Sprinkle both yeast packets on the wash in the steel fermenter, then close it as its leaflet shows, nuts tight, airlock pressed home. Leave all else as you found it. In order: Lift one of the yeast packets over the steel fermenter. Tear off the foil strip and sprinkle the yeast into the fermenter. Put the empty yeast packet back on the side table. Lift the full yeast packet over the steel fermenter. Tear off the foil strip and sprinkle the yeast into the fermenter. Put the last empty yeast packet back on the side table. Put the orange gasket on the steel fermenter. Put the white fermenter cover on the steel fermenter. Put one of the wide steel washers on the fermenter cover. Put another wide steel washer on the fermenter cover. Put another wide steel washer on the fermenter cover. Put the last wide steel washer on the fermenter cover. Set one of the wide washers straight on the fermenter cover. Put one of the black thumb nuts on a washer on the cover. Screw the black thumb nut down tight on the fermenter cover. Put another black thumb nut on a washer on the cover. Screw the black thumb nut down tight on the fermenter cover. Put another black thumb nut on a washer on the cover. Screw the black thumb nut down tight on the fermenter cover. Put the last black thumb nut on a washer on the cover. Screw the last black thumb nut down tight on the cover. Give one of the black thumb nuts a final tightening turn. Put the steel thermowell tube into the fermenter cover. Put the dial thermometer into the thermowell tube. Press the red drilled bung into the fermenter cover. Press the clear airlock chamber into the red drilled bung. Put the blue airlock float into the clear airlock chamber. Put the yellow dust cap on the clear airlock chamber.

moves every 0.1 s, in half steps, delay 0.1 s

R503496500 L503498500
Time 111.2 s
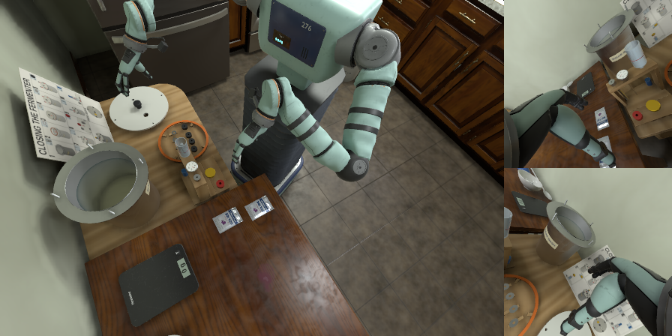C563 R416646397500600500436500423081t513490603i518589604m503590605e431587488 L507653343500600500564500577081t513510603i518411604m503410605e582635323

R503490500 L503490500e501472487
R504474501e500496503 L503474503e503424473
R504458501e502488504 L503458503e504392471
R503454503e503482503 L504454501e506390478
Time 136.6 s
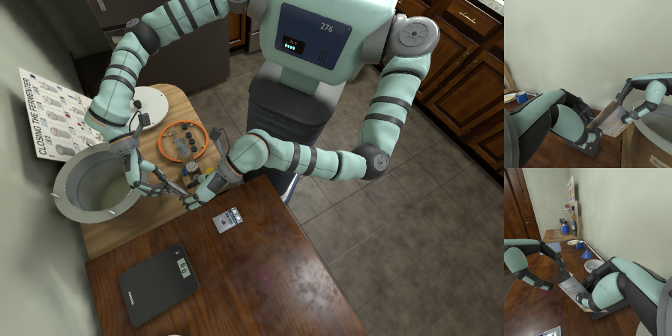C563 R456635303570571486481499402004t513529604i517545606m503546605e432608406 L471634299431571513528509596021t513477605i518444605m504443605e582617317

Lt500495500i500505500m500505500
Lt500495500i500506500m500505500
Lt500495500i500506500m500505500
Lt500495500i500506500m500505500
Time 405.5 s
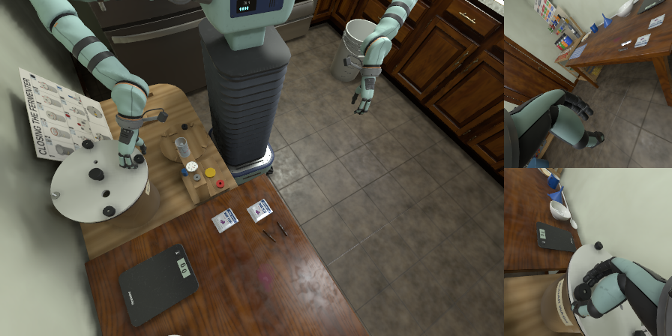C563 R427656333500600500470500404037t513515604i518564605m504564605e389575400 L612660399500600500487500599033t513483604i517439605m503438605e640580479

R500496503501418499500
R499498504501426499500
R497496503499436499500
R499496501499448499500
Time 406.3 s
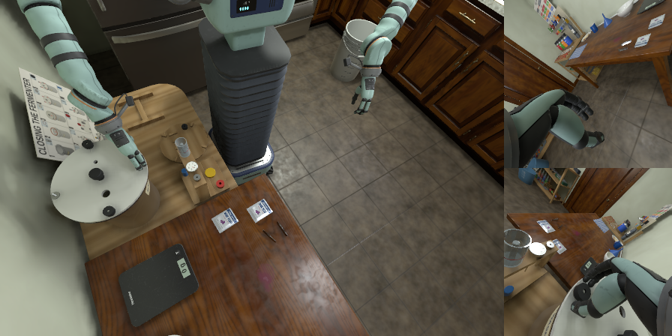C563 R427656333500600501560501420037t513515604i518564605m504564605e388568404 L612660399500600500487500599033t513483604i517439605m503438605e640580479

R503496503499428499500
R503494503500436497500
R502496504500452497500
R500496503499474499500
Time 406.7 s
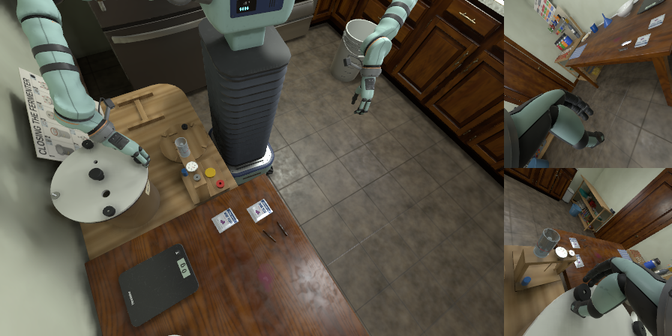C563 R427656333500600501590500457037t513515604i518564605m504564605e388575401 L612660399500600500487500599033t513483604i517439605m503438605e640580479

hold
hold
Ri500499500
Rt500505500i500495500m500496501
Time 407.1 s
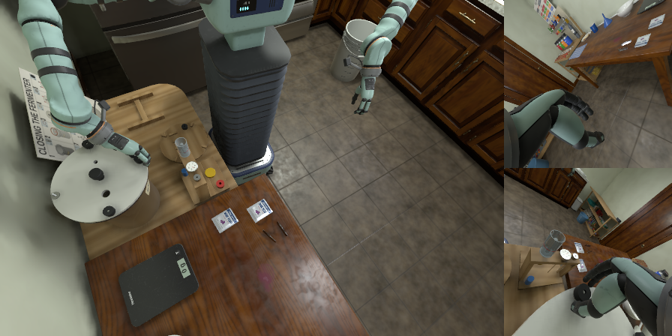C563 R427656333501600500593500464037t513515604i518564605m504564605e388577400 L612660399500600500487500599033t513483604i517439605m503438605e640580479

Ri500495500
Ri500495500m500495500
Rt500504500i500495500m500494500
Rt500499500i500495500m500494500
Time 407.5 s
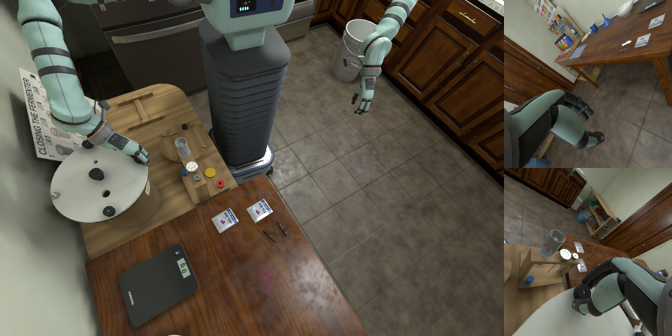C563 R427656333501600500593500464028t513518604i518558605m504560605e388577400 L612660399500600500487500599033t513483604i517439605m503438605e640580479

Ri500494500m500495500
Ri500494500m500494500
Ri500499500m500494500
Rm500497500
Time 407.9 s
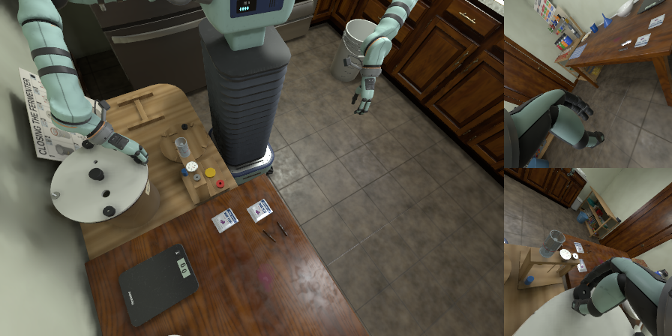C563 R427656333501600500593500464024t513517604i518554606m504553606e388577400 L612660399500600500487500599033t513483604i517439605m503438605e640580479

Rt502521495i499485495m500494497
Rt504535487i499476490m500490494
Rt503531488i499479490
R499498501500528500500t504534485i499476488m501489494
R497498500500570503500t504537482i500473486m501487493
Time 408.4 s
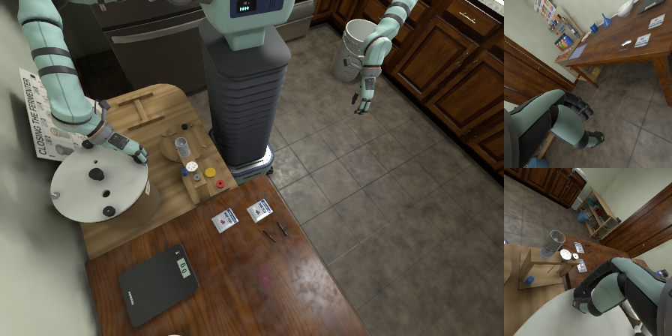C563 R427656333501600500593500464019t513520604i516552605m503552605e388577400 L612660399500600500487500599033t513483604i517439605m503438605e640580479

R497498500500580503500t505541478i499471484m501485492
R497498500499562499500t508543475i497470482m501482491
R496498499499548499500i497471483m501481490
R494498500500546500500t514543475
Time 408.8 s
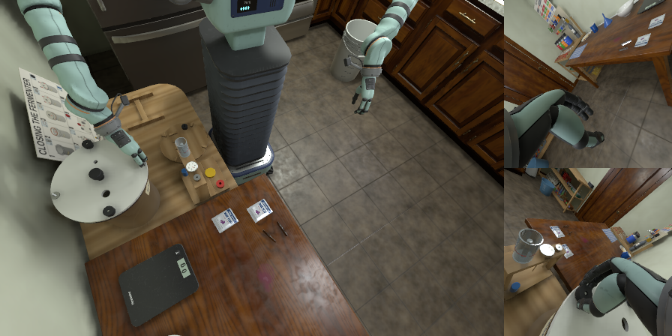C563 R428656334500600501565501424017t506522603i519549605m506554605e388569403 L613660399500600500487500599033t513483604i517439605m503438605e640580479

R494496500500542500500t516543475i497473484m496480490
R491496498499528499500
Rt518543474
R494496500
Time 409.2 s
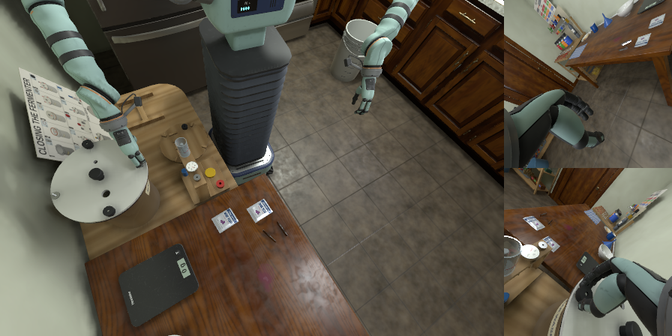C563 R428656333501600500542500409016t504522603i519548604m508554605e388567404 L613660399500600500487500599033t513483604i517439605m503438605e640580479

Rm495479489
Rt518543473
hold
Rt518544473m501480490
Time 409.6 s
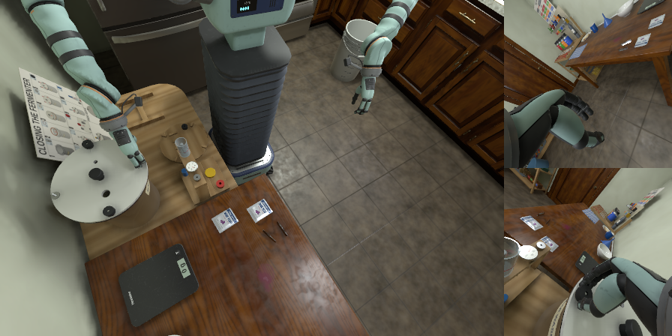C563 R428656333501600500541500409017t507522603i519549605m502554605e388567404 L612660399500600500487500599033t513483604i517439605m503438605e640580479

hold
Ri498472483m502483491
R495498503501512501500
R496498502501534501500
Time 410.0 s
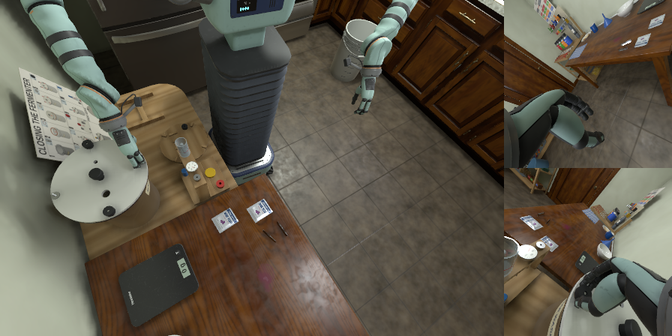C563 R428656333501600500541500409017t511522604i518550605m501552605e388567404 L612660399500600500487500599033t513483604i517439605m503438605e640580479

R496498502500552500500
R496496502497562500500t512543473i498469482m505485493
R496496502499562501500
R499496501499540501500
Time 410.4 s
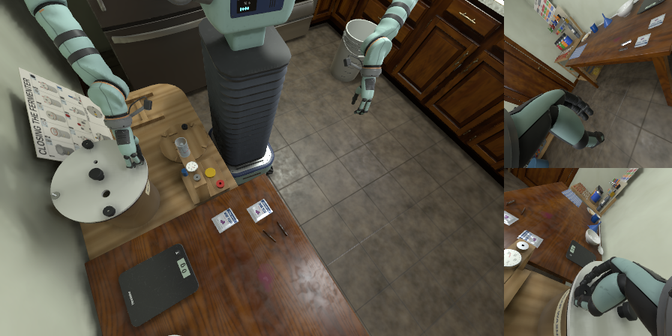C563 R427656333501600500504500400017t512522604i519551605m501552605e388569403 L612660399500600500487500599033t513483604i517439605m503438605e640580479

R499496501i497469481m503483491
R499496501500504500500
Rt511543473m499481490
R502496504
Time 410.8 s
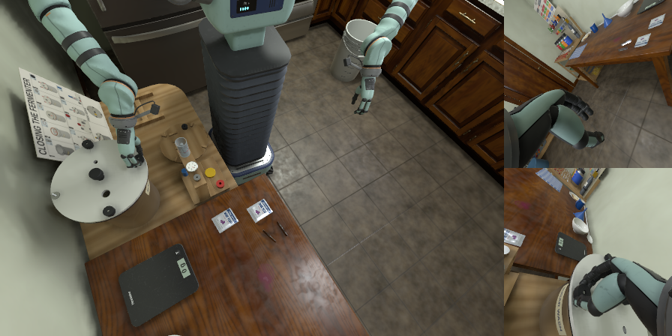C563 R427656333500600500492500400018t514521604i520551605m509553605e388570403 L612660399500600500487500599033t513483604i517439605m503438605e640580479

R502496504
R502496504500508500500
R500496503500544500500
R499496501500574500500t512544473i497470482m495481489
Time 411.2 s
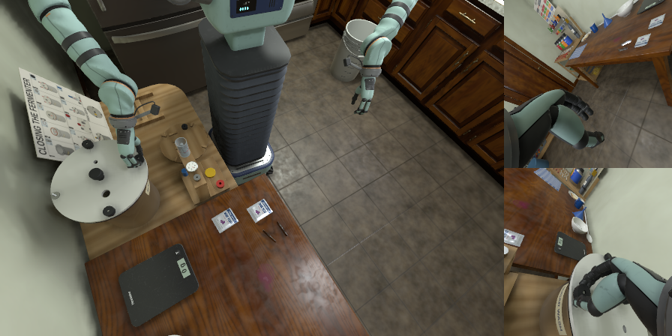C563 R427656333500600500490500400018t513521604i520550605m509553605e388570402 L612660399500600500487500599033t513483604i517439605m503438605e640580479

R499496501500556500500
R497496503500522500500
Rt516544472m497480489
hold
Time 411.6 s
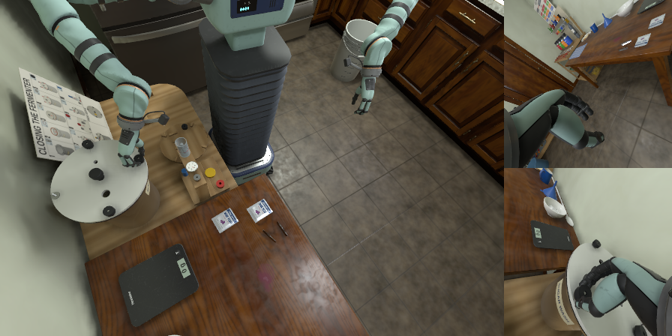C563 R427656332501600500456500410017t509522604i519549605m507553605e389576399 L612660399500600500487500599033t513483604i517439605m503438605e640580479

hold
R497496503500546500500m502482491
R497496503500580500500m503485492e519552461
R497496503500558503500
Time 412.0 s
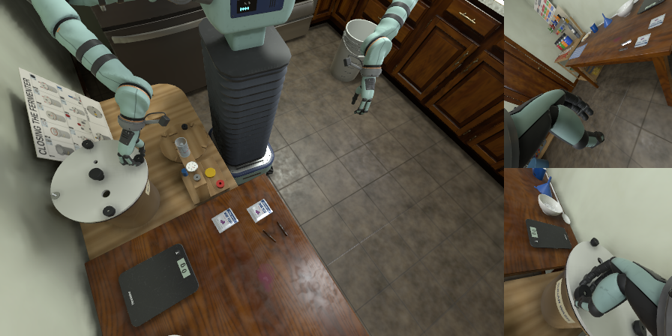C563 R427656332501600500444500417016t511522604i519550605m500551604e390579397 L612660399500600500487500599033t513483604i517439605m503438605e640580479

R497496503500522503500
hold
hold
R496496504500538500500
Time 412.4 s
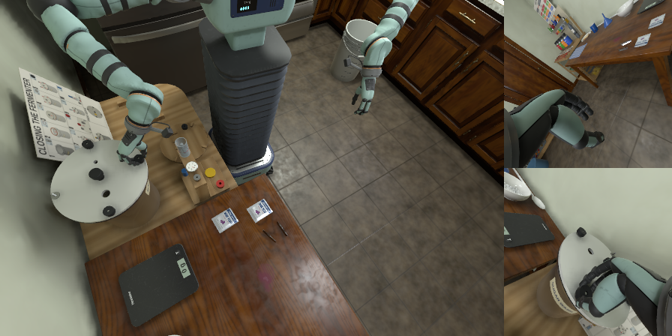C563 R427656332500600500426500433016t509522603i519549605m499552605e392583394 L612660399500600500487500599033t513483604i517439605m503438605e640580479

R496496504500566500500
R496496504500548500500t518543472m505483492
hold
Rt522543472m504480490
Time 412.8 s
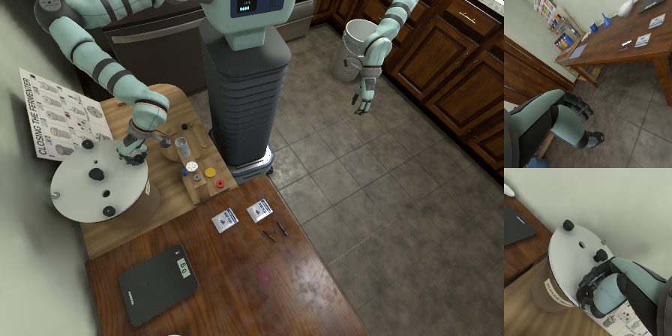C563 R427657332500600499409500458015t503523602i519547604m502555605e395588389 L612660398500600500487499599033t513483604i517439605m503438605e640580479

Rm501478489
Rt518535483i496477487m502483492
Rt508513497i498492497m503493498
Rt500499500i500501500m501501500
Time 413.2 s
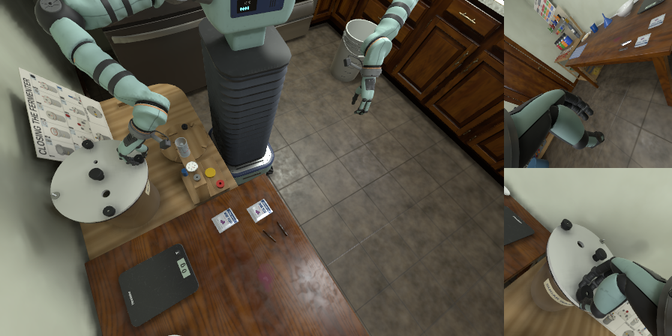C563 R427657332500600499409500458015t503524602i520547604m502555605e395588389 L612660399500600500487500599033t513483604i517439605m503438605e640580479

Rt501499500i500502500m501502500
Rt501498500i500502500m501502500
Rt502498500i500503500m501502500
Rt503495500i500508500m500505500
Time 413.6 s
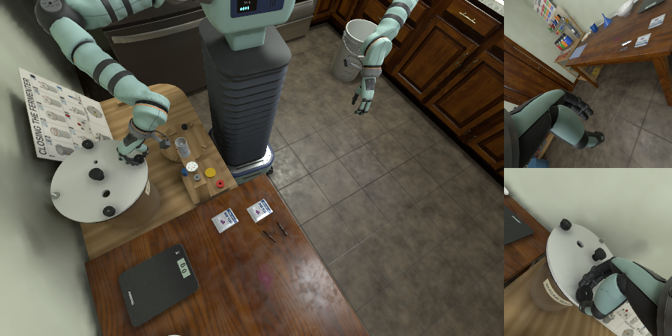C563 R427656332500600499409500459020t502521602i521549605m503558606e395588389 L612660399500600500487500599033t513483604i517439605m503438605e640580479

Rt506492501i499516500m500510499
Rt507494502i498517500m500508500
Rt506497502i497510500m500503500
Rt504500501i498502500m500498500
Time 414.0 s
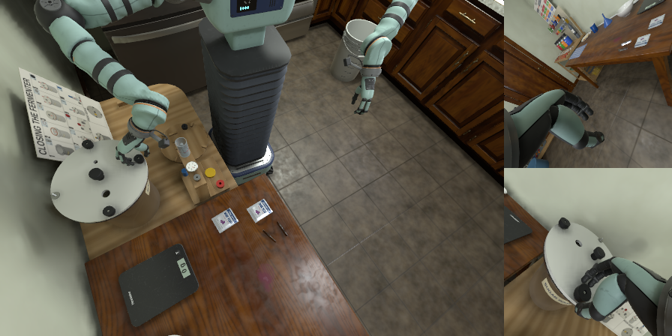C563 R426656333500600499409500460039t509514604i520565605m503566605e395588389 L612660399500600500487500599033t513483604i517439605m503438605e640580479

Ri499498501
hold
Rt501500500
hold
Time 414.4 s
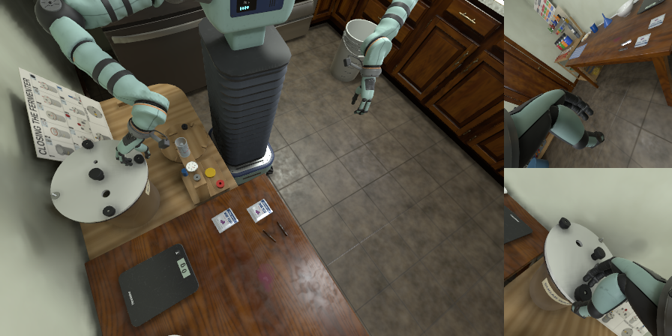C563 R427656332500600499409500459037t512514604i518565606m503564605e395588389 L612660399500600500487500599033t513483604i517439605m503438605e640580479

R500498503500498500500
R500498506500482500500
R499500507500462500500
R499498504500440500500
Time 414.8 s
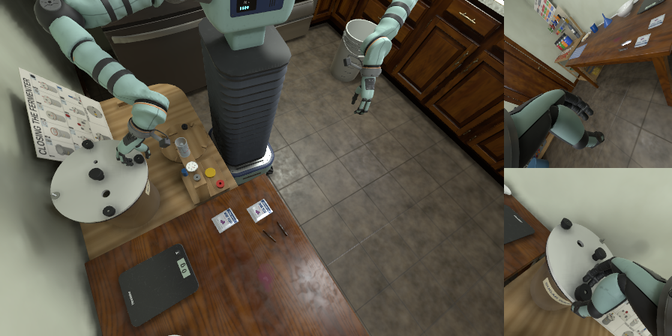C563 R427656333500600500411500454037t512514604i518564606m503564605e394587390 L612660399500600500487500599033t513483604i517439605m503438605e640580479

R500498503500422500500
R500496503499414499500
R500496503500410497500
R500496503501410499500
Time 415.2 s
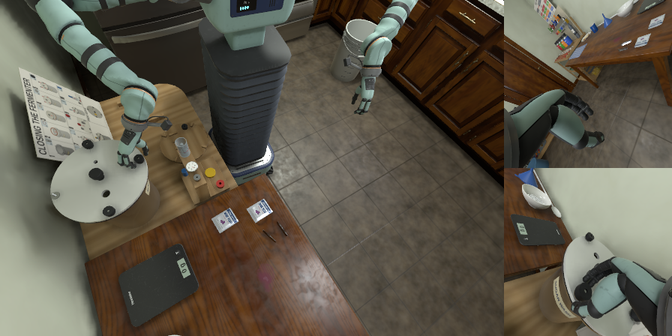C563 R427657333500600500447500415037t512514604i518564606m503564605e389579398 L612660399500600500487500599033t513483604i517439605m503438605e640580479

R501496501500412500500
R501496501500420500500
R499498504501428499500
R500496503500436497500
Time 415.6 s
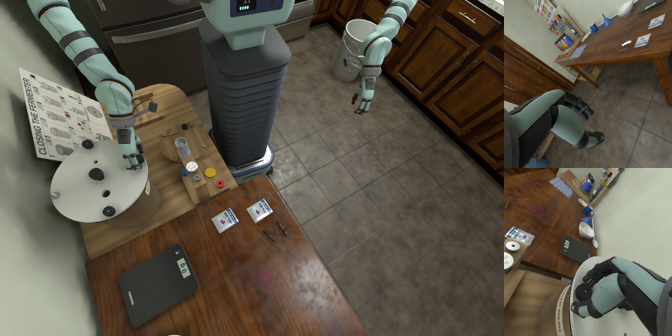C563 R427657334499600501517501401037t512514604i518564606m503564605e388568404 L612660399500600500487500599033t513483604i517439605m503438605e640580479

R499496501500448497500
R499496501500454500500
R500496503499456501500
R500498503500450500500
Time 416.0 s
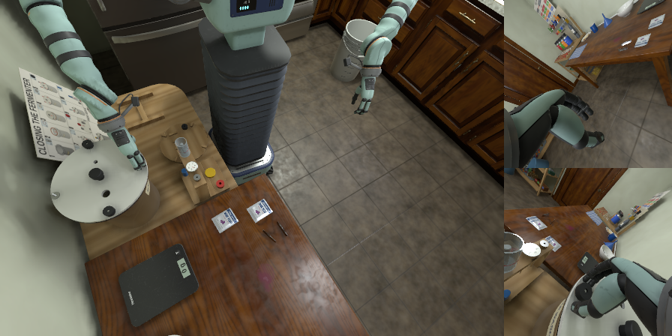C563 R427657333500600501553501415037t512514604i518564606m503564605e388568404 L612660399500600500487500599033t513483604i517439605m503438605e640580479

R500498503500436500500
R503496503500428497500
R503494503500436497500
R503496503499452499500
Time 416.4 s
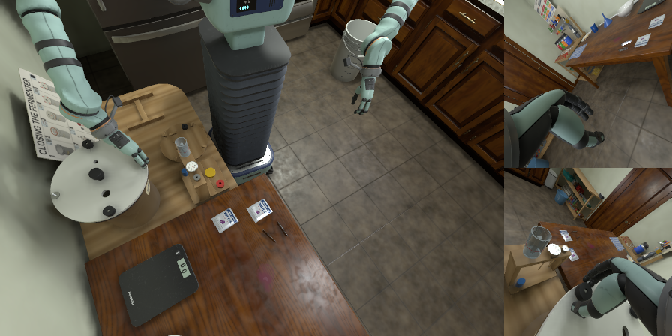C563 R427657333500600501582501443037t512514604i518564606m503564605e388573402 L612660399500600500487500599033t513483604i517439605m503438605e640580479

R503496503499474499500
hold
hold
Rt500503500i499495500m500497500
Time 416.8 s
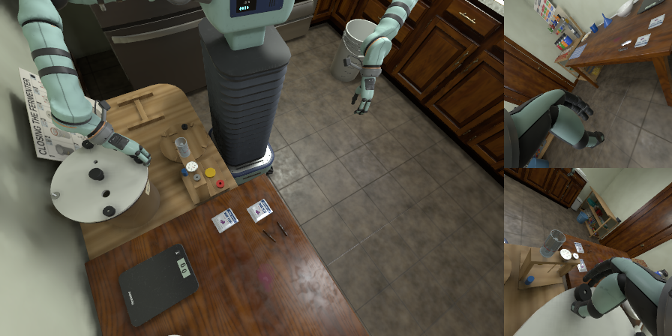C563 R427657333501600500593499464037t512514604i518564606m503564605e388577401 L612660399500600500487500599033t513483604i517439605m503438605e640580479

Rt500505500i499494500m500495500
R499498501i500494500m500495500
Rt500504500i500493500m500495500
Rt500504500i500493500m500495500
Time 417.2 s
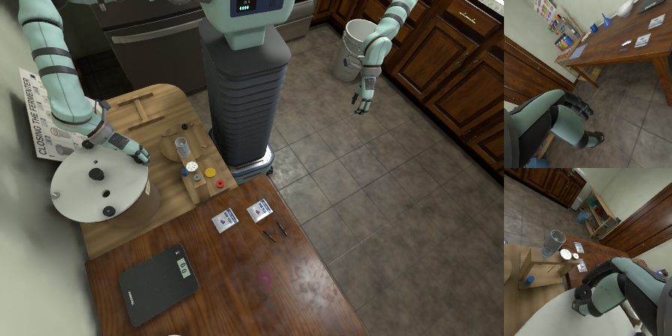C563 R427657334501600500593500463029t512518604i518559606m504560605e388578401 L612660399500600500487500599033t513483604i517439605m503438605e640580479

Rt500504500i500493500m500495500
Rt500499500i500498499m500495500
R500496503m500495500
Rt501512498i499489497m500497499
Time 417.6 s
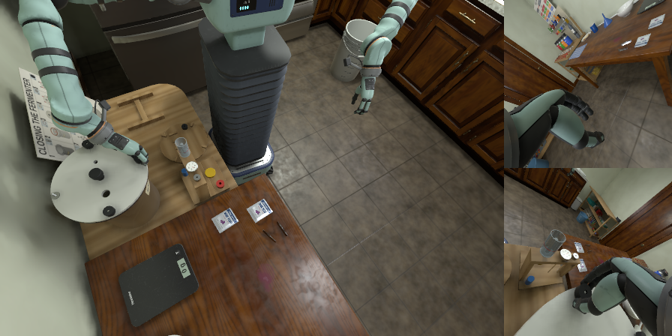C563 R427657333501600500593500463023t512519605i518554606m504555606e388578401 L612660399500600500487500599033t513483604i517439605m503438605e640580479

Rt503530489i499478492m500492496
Rt504538483i499474488m500489494
Ri498475488
Rt504538481i497473486m501487494
